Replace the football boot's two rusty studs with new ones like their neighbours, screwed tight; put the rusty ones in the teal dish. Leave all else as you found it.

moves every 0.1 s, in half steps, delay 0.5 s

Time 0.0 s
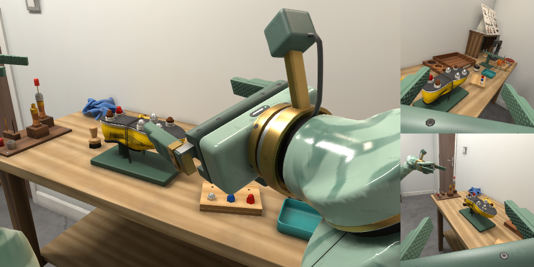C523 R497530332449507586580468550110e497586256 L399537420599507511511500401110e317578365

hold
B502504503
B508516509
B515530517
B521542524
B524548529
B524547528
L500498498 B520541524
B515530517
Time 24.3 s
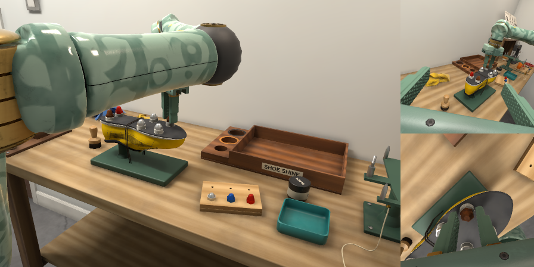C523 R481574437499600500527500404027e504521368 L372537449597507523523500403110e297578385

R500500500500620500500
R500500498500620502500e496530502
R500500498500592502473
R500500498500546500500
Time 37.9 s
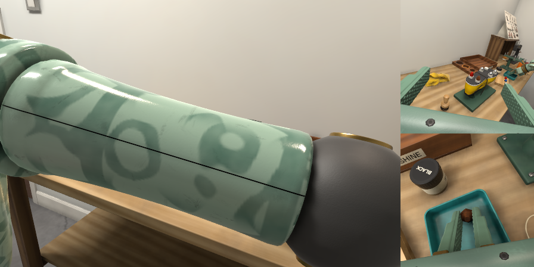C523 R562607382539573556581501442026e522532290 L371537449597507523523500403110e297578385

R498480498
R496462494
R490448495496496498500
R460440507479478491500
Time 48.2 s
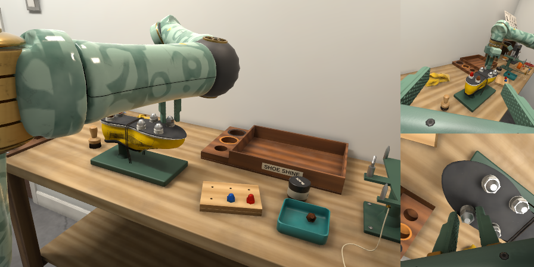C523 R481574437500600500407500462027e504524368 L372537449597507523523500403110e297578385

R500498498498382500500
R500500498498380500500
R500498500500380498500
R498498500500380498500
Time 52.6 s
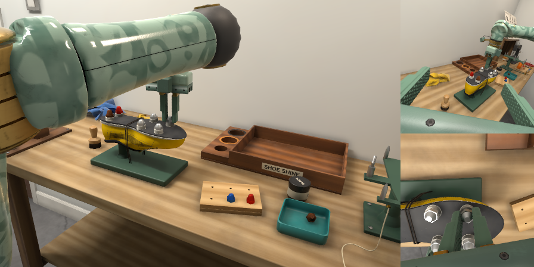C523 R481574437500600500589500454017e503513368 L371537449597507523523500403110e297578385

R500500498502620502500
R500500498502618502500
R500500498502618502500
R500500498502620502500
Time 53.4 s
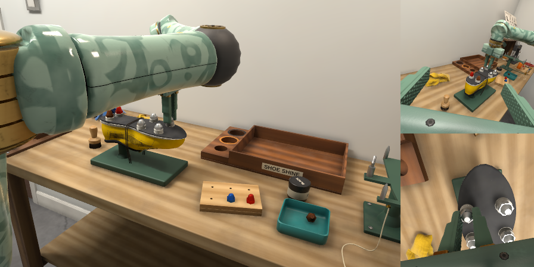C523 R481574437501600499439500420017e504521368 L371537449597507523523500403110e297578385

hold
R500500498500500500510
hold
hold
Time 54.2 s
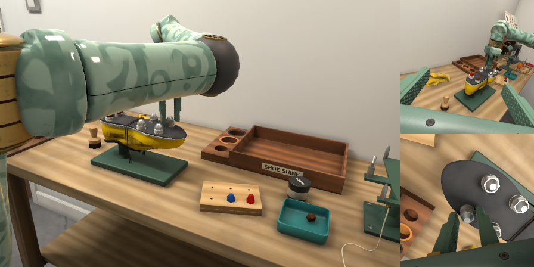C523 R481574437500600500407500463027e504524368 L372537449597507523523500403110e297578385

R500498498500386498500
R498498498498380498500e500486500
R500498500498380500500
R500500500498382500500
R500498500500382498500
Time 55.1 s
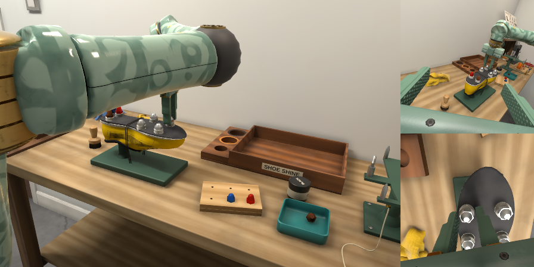C523 R481574437500600499502499400027e504518368 L371537449597507523523500403110e297578385

R498498500500382498500
R500498498498380498500
R500498500498380500500
R500498500500380500500
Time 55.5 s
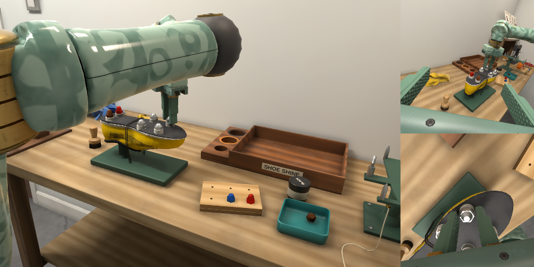C523 R481574437500600500571500429027e503515368 L371537449597507523523500403110e297578385

R500498500500382500500
R500498498500382498500
R500500498500380498500
R500498500498380498500
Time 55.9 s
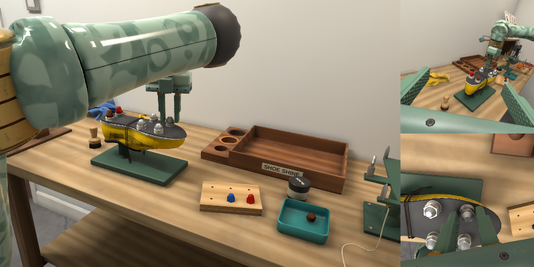C523 R481574437501600499600499509027e503511368 L371537449597507523523500403110e297578385

R500498500498380498500
R500500500498382498500
R500500498498380500500
R500498500500380500500
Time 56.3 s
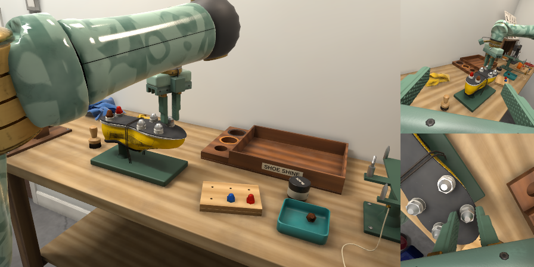C523 R481574437500600500548500588027e502509368 L371537449597507523523500403110e297578385

R500498500500388500473
R500500498500428498500
hold
hold
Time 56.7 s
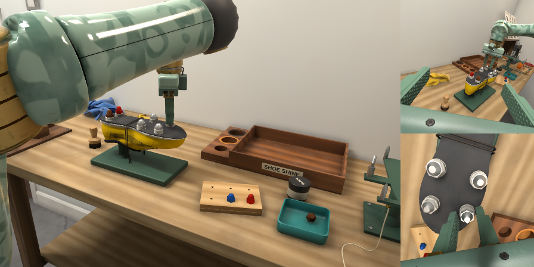C523 R481574437501600499475501597027e501507369 L371537449597507523523500403110e297578385

R500500498500508500500
R500500498500548500500
R500500498500592502500
R500500498500616502500
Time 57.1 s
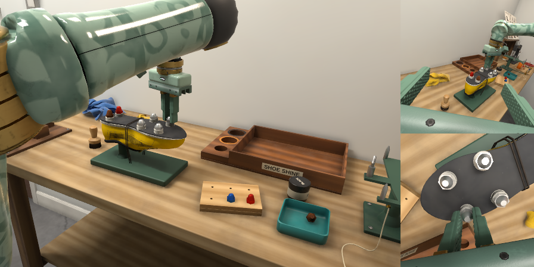C523 R481574437500600500421500562017e501506368 L371537449597507523523500403110e297578385

R500500498500620502500e504516500
R500500498502618502500
R500500498502618502500
R500500500502620502500
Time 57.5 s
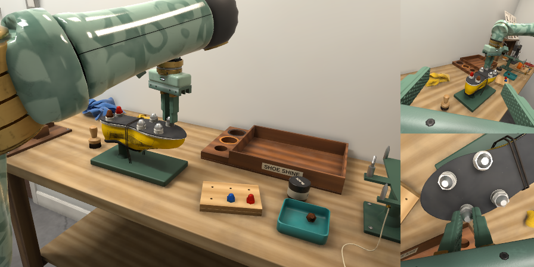C523 R481574437500600500438500578017e502506368 L371537449597507523523500403110e297578385

R500500500502620502500
R500500500502620502500
R500500500502620502500
R500500500502618502500
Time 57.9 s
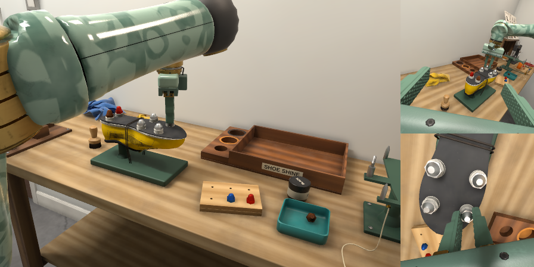C523 R481574437501600499519500598017e502509368 L371537449597507523523500403110e297578385

R500500500502618500500
R500500500502620500500
R500500500502622500500
R500500500502620500500e504520498
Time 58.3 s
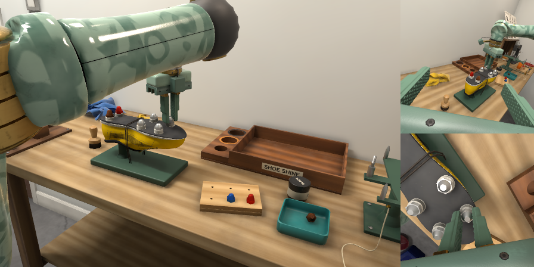C523 R481574437500600499588500548017e502511369 L371537449597507523523500403110e297578385

R500500500504620500500
R500500498504620500500
R500500498502620502500
R500500498502620502500
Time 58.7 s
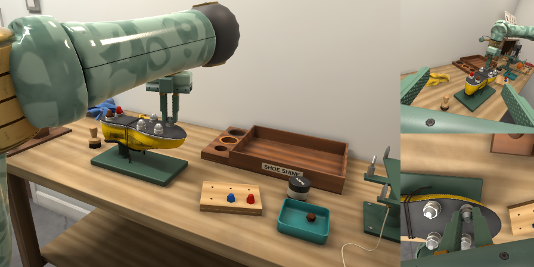C523 R481574437500600499593499464017e503513369 L371537449597507523523500403110e297578385

R500500498502618502500
R500500498502620502500
R500500498502620502500
R500500498502620502500
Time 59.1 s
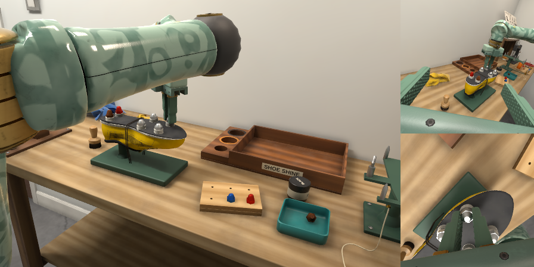C523 R481574437501600500532499405017e504517368 L371537449597507523523500403110e297578385

R500500498502612502500
R500500498502570500500
R500500498500526500500
R500500498500504500500
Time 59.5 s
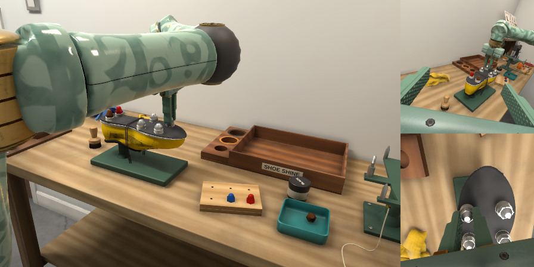C523 R481574437501600500439500421017e504521368 L371537449597507523523500403110e297578385

hold
hold
R500500498500498500510
hold
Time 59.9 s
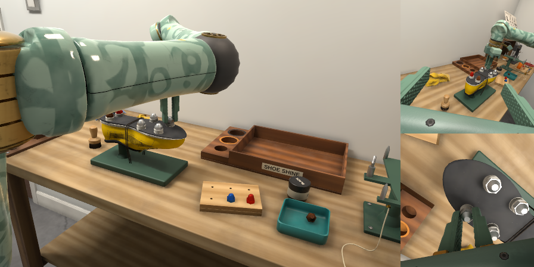C523 R481574437500600500407500463017e503523368 L371537449597507523523500403110e297578385

R500500498
hold
R500498500500492500500
R500498500500452500500e500498500
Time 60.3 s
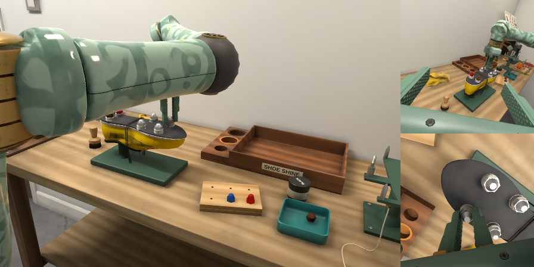C523 R481574437500600500407500463027e503523368 L371537449597507523523500403110e297578385

R500498500500408500500
R500500498500386498500
R500498498500380498500
R498498500498380498500
R500498500498380498500
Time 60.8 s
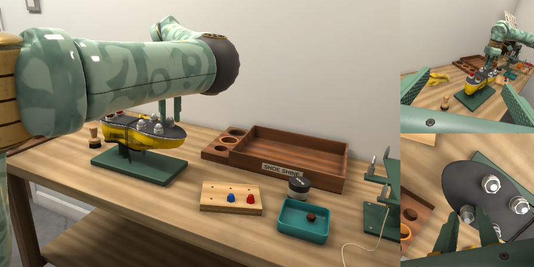C523 R481574437500600500413500450027e504523368 L371537449597507523523500403110e297578385

R500500500500380500500
R500500498500380500500
R500498500500382498500
R498498500498382498500
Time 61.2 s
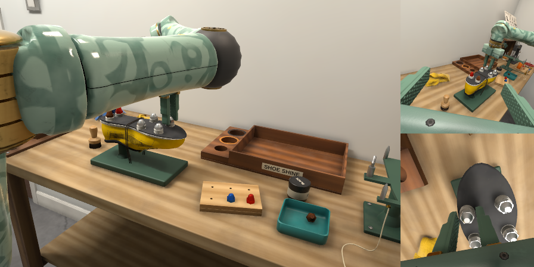C523 R481574437500600500481500402027e504519368 L371537449597507523523500403110e297578385

R500498500498380498500
R500498500500380500500
R500498498500380500500
R500498498500380498500
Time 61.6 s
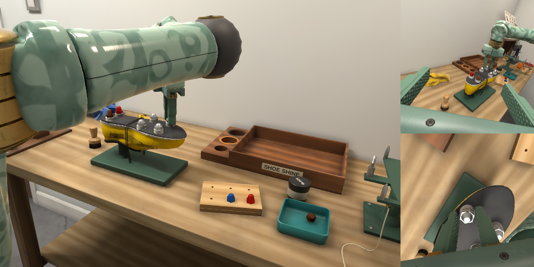C523 R481575437500600500554500416027e503515368 L372537449597507523523500403110e297578385

R500498500500380498500
R500498500498382498500
R500500498498382498500
R500500498498380500500
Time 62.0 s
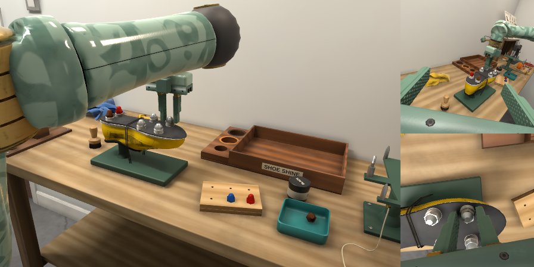C523 R481574437500600500600500498027e503512368 L371537449597507523523500403110e297578385

R500498500498380500500
R500498500500380500500
R500500500500382498500
R500500498500380498500
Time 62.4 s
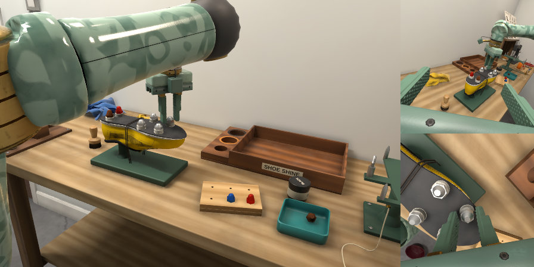C523 R481574437501600500574500567027e502509368 L371537449597507523523500403110e297578385

R498498500498380498500
R500498498498388498473
R500498500500428500500
R500500498500472500500
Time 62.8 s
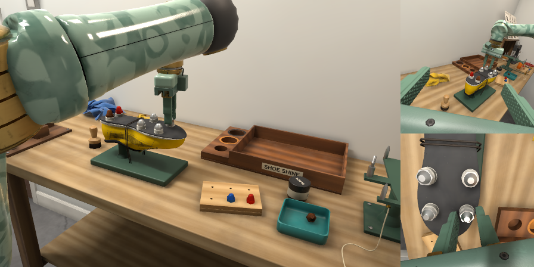C523 R481575437500600500496500600027e502507368 L371537449597507523523500403110e297578385

hold
R500500500500508500500
R500500500500550500500e504512498
R500500500500594502500
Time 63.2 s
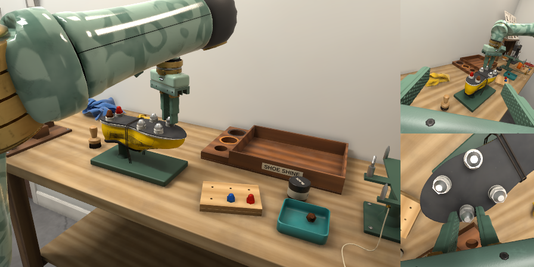C523 R481574437501600500424501565017e501505368 L371537449597507523523500403110e297578385

R500500500502616502500
R500500500502620502500
R500500498502620502500
R500500498502620502500
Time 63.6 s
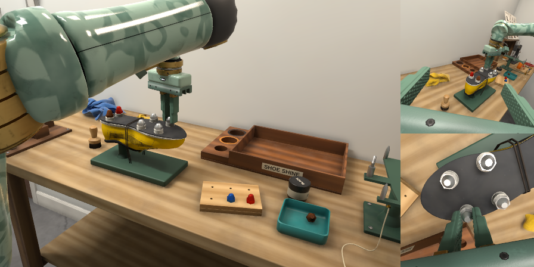C523 R481574437501600500425501566017e501506369 L371537449597507523523500403110e297578385

R500500498502618502500
R500500500502620502500
R500500500502620502500
R500500500502620500500
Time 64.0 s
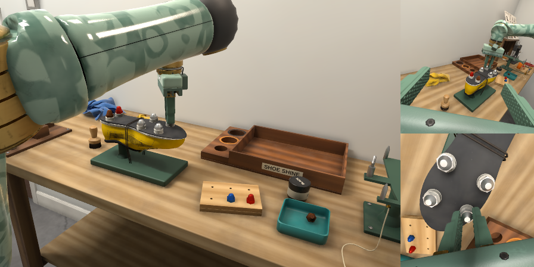C523 R481574437501600499498501600017e502508369 L371537449597507523523500403110e297578385

R500500498502620500500
R500500498504620500500
R500500498502618500500
R500500498502620502500
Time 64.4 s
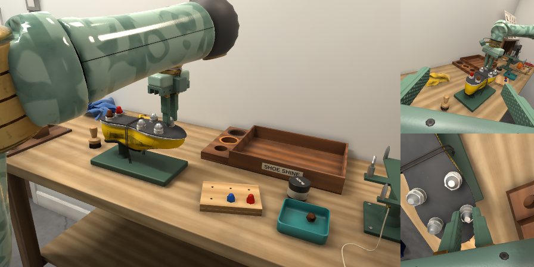C523 R481575437500600499582500558017e502510369 L371537449597507523523500403110e297578385

R500500498502620502500
R500500498502620502500
R500500498502618502500e504524500
R500500498502618502500
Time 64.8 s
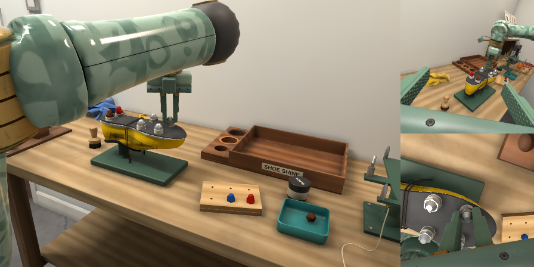C523 R481575437501600499597499475017e503512368 L371537449597507523523500403110e297578385

R500500498502620502500
R500500498502620502500
R500500498502620502500
R500500498502618502500
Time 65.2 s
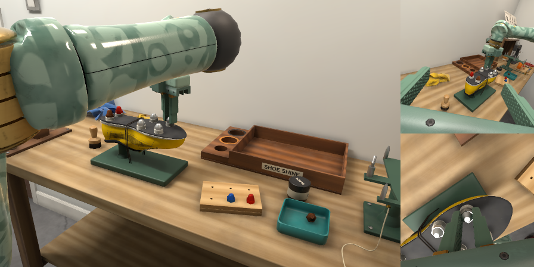C523 R481575437501600500552499415017e503516368 L371537449597507523523500403110e297578385

R500500498502620502500
R500500498502612502500
R500500498502572500500
hold
